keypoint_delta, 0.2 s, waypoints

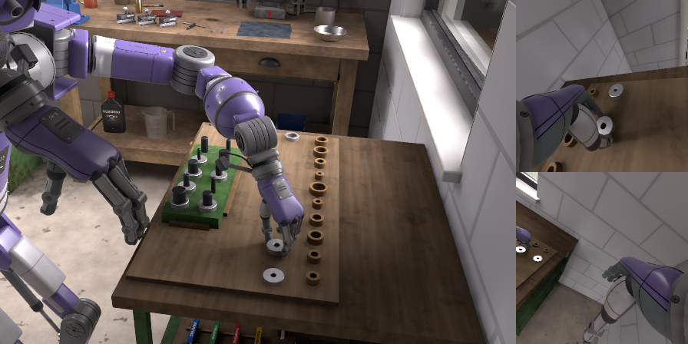R -178 365 498, 0 100 0, 97 0 -22, 96, tips 15 -12 123, 21 106 124, 4 106 125, -13 107 122. L 67 662 824, 0 100 0, -60 0 80, 20, tips 15 -22 124, 15 -71 125, 6 -44 69, -10 -40 61. Base. Camera 690, 2 51 86, 100 -4 0

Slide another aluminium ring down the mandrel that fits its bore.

R500500500 L497482512509500489491500512t501485497i502517495m500500498r500499498
